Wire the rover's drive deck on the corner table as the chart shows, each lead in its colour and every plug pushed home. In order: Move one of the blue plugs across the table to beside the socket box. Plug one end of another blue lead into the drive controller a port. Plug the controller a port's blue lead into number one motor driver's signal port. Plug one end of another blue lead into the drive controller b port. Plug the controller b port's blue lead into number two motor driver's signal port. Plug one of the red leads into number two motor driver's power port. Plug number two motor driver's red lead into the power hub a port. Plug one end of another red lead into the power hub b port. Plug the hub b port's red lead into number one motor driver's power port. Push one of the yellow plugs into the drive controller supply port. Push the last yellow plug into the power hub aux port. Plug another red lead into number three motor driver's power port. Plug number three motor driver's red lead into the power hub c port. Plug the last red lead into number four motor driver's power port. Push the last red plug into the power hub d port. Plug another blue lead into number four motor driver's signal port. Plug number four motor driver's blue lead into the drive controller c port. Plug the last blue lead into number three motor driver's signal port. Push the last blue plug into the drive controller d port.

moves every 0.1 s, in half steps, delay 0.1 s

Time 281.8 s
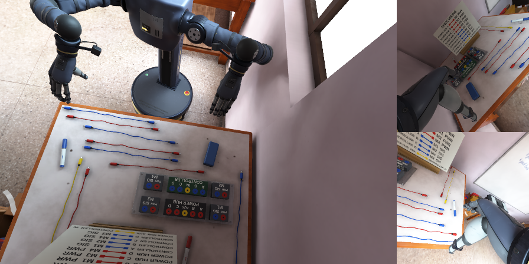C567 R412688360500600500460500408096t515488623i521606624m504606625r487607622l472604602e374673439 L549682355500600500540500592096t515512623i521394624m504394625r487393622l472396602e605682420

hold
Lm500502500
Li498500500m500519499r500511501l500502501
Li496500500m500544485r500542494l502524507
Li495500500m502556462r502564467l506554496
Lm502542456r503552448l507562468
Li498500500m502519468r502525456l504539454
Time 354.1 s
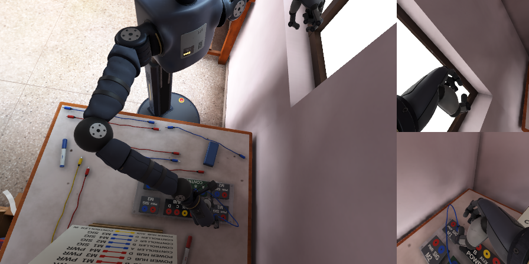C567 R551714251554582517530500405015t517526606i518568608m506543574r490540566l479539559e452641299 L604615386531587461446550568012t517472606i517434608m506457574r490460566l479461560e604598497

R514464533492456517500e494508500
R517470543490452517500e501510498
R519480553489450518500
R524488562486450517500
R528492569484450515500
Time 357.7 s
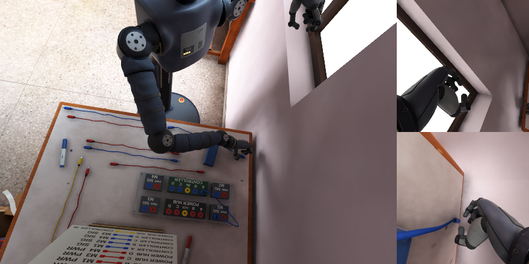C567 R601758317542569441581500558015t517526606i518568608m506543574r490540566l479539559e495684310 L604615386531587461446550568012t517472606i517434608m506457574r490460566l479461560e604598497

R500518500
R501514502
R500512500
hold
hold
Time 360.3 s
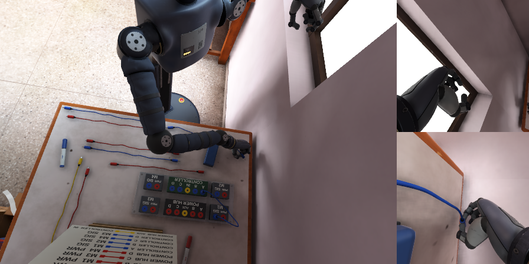C567 R598755317540571442583499556002t518534606i519558609m506543566r490540559l479540553e493681308 L604615386531587461446550568012t517472606i517434608m506457574r490460566l479461560e604598497

R403430495530534516500i502490494m500501498r499501498l500501499
R395436489532534516500t501510495i503489493l500501499
R393442483533534513500t501512494i503487492m500502499r499502499
R393444477534536511500t501514493i503485490
R394446466536536508500t501515492i501484489
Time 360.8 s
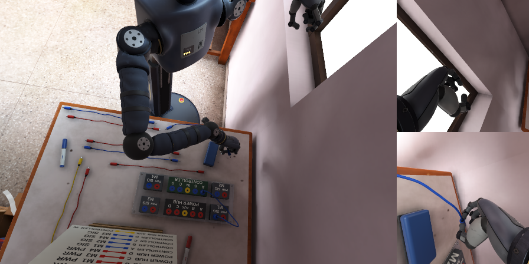C567 R570737315513589457596499527003t518534606i520558608m506545562r490542556l478542551e470662298 L604615386531587461446550568012t517472606i517434608m506457574r490460566l479461560e604598497

R398446457535536506500t502517491i503482488e394442500
R407444444537536504500e394436508
R413442431537536504500i504482487
R421444421537536500500
R425448414537538498500
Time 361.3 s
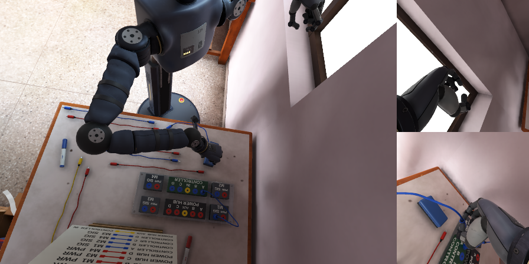C567 R544723303500599486600499494003t518534606i518558608m506546562r490543556l478542551e442648301 L603615386531587461446550568012t517472606i517434608m506457574r490460566l479461560e604598497

R424456410536538496500t501516491i504483488
R423466408535536492500
R427476407536536487500t500513493i503486490
R434484409535538486500t500509496i502490493r500501499
R459494424535538484500t500507497i502491494
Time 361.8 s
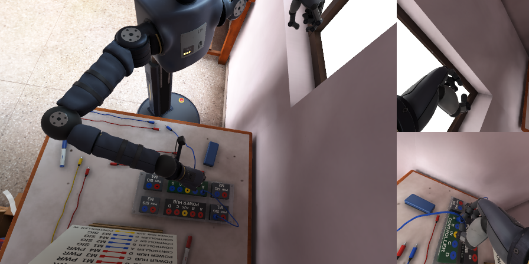C567 R525713280509598519592499461003t518534606i519558608m506546562r490543556l478542551e425647309 L603615386531587461446550568012t517472606i517434608m506457574r490460566l479461560e604598497

R491506446534538482500
R528524473533538478500
R556544492531540477500e530518483
R564570506528540475500t500509495i501490493e538530481
R560590512526538474500t501511495i502488492r500500501e539552484
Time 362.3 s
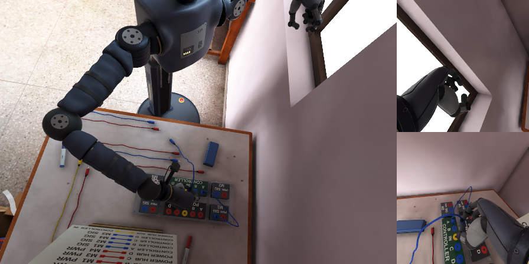C567 R530719271538584539572499431003t518534606i519558608m506546562r490543555l478542550e431653306 L603615386531587461446550568012t517472606i517434608m506457574r490460566l479461560e604598497

R538598510520532477500t501513494i503486491
R516592506513524482500t501515492i503485489
R503572503505514490500t502516491i503483488
R499550502501506496500t501517490
R501524502t502516491r500500499
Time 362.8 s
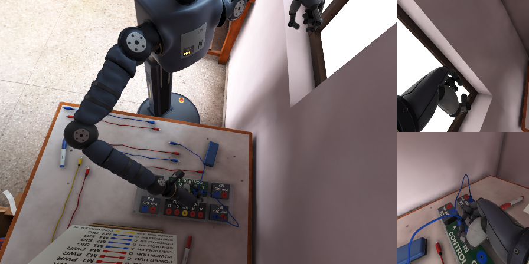C567 R537740272558571539556500417003t518534606i519558608m506546562r490543556l478542551e435670307 L603615386531587461446550568012t517472606i517434608m506457574r490460566l479461560e604598497

R499512502t501512494i503487491
Rt500507497i502491495
Ri502491494
hold
R501502502
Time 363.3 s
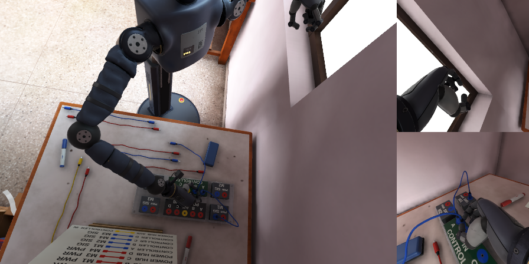C567 R537743272559571539556500417003t518533607i518558608m506546562r490543556l478542550e435671308 L603615386531587461446550568012t517472606i517434608m506457574r490460566l479461560e604598497

R501508502
R501514502
R500516500
R500512500
R500508500
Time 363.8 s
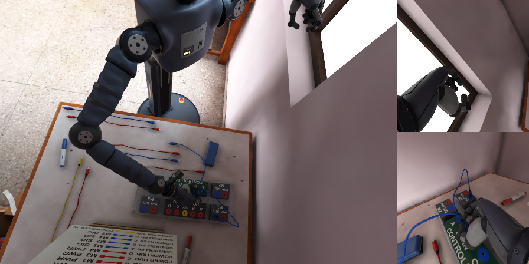C567 R537745272558571539556499417003t518533607i518558608m506546562r490543556l478542550e435674309 L603615386531587461446550568012t517472606i517434608m506457574r490460566l479461560e604598497

R500502500
hold
hold
R498506499
R496512499
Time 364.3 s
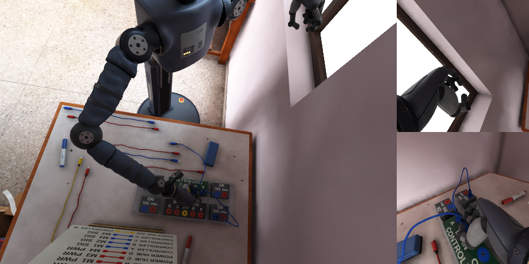C567 R537746272559571539556499417003t518533607i518558608m506546562r490543556l478542550e435674309 L604615386531587461446550568012t517472606i517434608m506457574r490460566l479461560e604598497

R496514501
R498514501502500501500t500509496i502490494
R500512500t500510495i502489493
R500512500t500512494i503487492
R498514501t500514493i503486491
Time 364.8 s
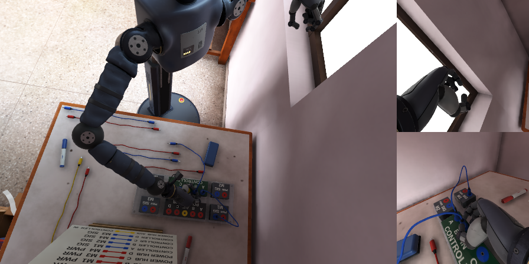C567 R537748272559571539556500417003t518533606i518558608m506546562r490543556l478542550e436676309 L603615386531587461446550568012t517472606i517434608m506457574r490460566l479461560e604598497

R494514502t500516492i503484490
R495514504t500518490i504483488
R497512505
R499512504
R501514504i503483489
